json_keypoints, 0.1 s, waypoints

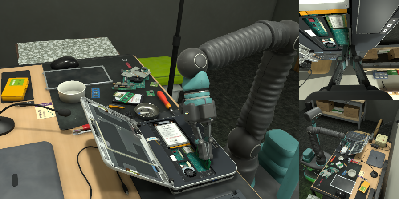R 400 194 55, 2 57 -82, -100 3 0, 2. Camera 805 661 575, -38 -76 -53, -91 40 8
{"arm": {"points": [398.0, 125.7, 153.2, 410.8, 194.0, 54.8, 389.1, 194.6, 54.8]}}

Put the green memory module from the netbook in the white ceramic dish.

{"arm": {"points": [397.9, 124.9, 161.8, 410.1, 193.6, 63.7, 390.1, 194.2, 63.7]}}
